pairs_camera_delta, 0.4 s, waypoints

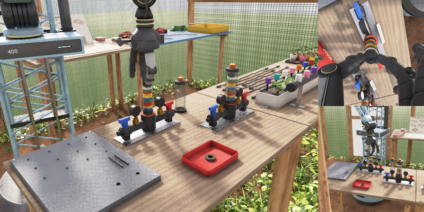R -43 -96 971, 1 93 38, -32 -35 88, 21, tips 0 -23 175, 30 95 176, 0 21 178, -30 95 175. Camera 459, -2 -93 -37

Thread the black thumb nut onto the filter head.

position x=+0 y=+0 z=+0 rotation rx=+0.5 ry=+41.5 rz=+16.7 grip=-15 thumb thumb_x=+0 thumb_y=+13 thumb_z=-4 index index_x=+0 index_y=+0 index_z=+0 middle middle_x=+0 middle_y=-21 middle_z=-8 ring ring_x=+0 ring_y=+0 ring_z=+0
